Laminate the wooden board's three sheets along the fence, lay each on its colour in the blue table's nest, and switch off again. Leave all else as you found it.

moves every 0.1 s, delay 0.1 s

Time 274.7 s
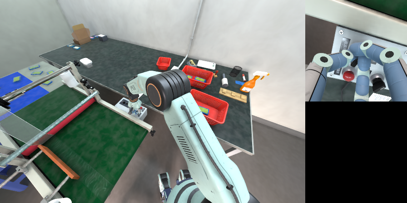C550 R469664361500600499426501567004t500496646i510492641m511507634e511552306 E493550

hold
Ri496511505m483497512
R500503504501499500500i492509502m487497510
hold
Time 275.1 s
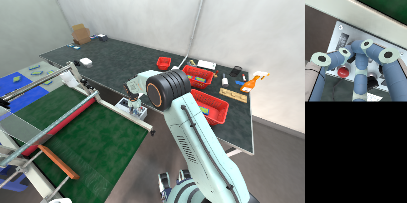C550 R468663362500600499419500558007t500490649i513493645m508505637e511551306 E493550

Rt500509496i488507497m488498506
R500499503t500506496i492503497m488503506
R500488503t500496498i500508499m480508508
R502475502t500484499i511514500m473513508
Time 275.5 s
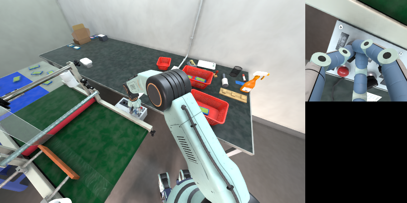C550 R468663362500600500418500558006t500490648i513494647m507505639e512551305 E493550

R504468496t500481499i516514500m475509503
R508463488t500484500i512514501
R513460480i506510500
R515463479
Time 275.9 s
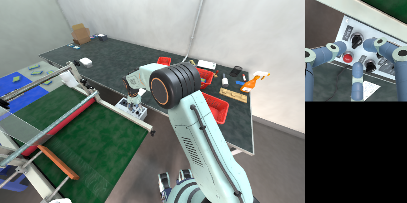C550 R470650360500600500418500557037t500473646i524509647m478515646e515542300 E493550

R512472483m498500500
R507483489
hold
hold
